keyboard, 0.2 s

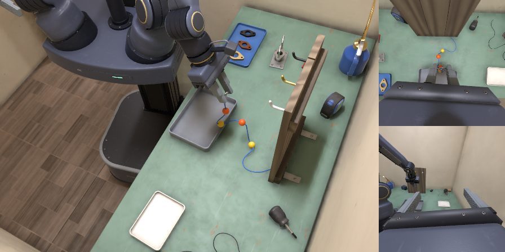R -495 523 635, 80 7 -59, -57 -22 -79, 110. L 23 754 566, 38 90 -23, -52 0 -85, 23. Camera 955, -8 84 53, 100 9 0

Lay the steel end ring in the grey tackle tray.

L> a20 f36 w5 x6
